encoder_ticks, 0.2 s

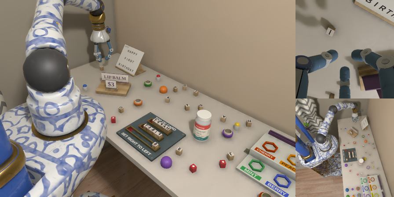R joints -40 65 -37 61 36 66 122, 616 232 823, -1 -2 -100, -45 -90 2, 27, tips 0 -22 147, 19 10 147, -19 11 147. Torso joints 506. Base. Camera -340 -463 1361, 75 34 -56, 42 -91 0
1589,2784,1625,2741,2458,2796,3432,27,0,-22,147,19,10,147,-19,11,147,506,0,0,2048

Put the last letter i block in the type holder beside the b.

1616,2875,1624,2587,2478,2834,3553,27,0,-21,147,19,10,147,-19,11,147,506,0,0,2048
